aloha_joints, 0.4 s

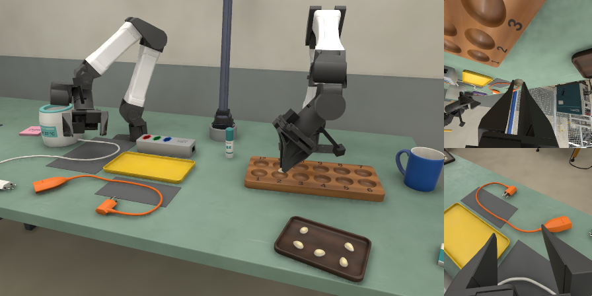R joints -53 -24 151 40 34 96, 300 -346 120, 74 39 -54, 54 -83 14, 75. L joints 3 3 113 50 51 -68, 374 206 87, 15 -64 -75, 97 23 -1, 14. Camera 1087 152 457, -90 -13 -42, -14 99 -1
[0.056, 0.052, 1.971, 0.880, 0.885, -1.189, 0.19, -0.933, -0.420, 2.632, 0.696, 0.591, 1.679, 1.00]

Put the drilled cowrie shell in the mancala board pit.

[0.226, -0.173, 2.232, 0.741, 0.949, -1.007, 0.18, -0.933, -0.420, 2.632, 0.696, 0.591, 1.679, 1.00]
